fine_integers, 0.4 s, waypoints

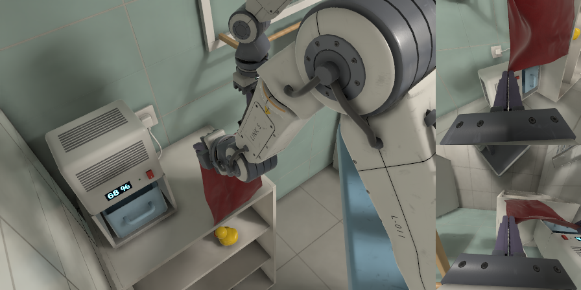R 556 -284 1197, 0 0 -100, 71 71 0, 2. L 668 -164 1203, 58 -58 -57, -40 40 -82, 2. Camera 464 331 1737, 22 -67 -71, -98 -18 -12
55557,-28359,119722,12039,29008,47,189,66806,-16438,120315,-9585,23167,-12095,181

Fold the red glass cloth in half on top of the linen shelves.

59213,-32110,116889,12038,29014,49,291,70539,-20136,117541,-9573,23176,-12089,284
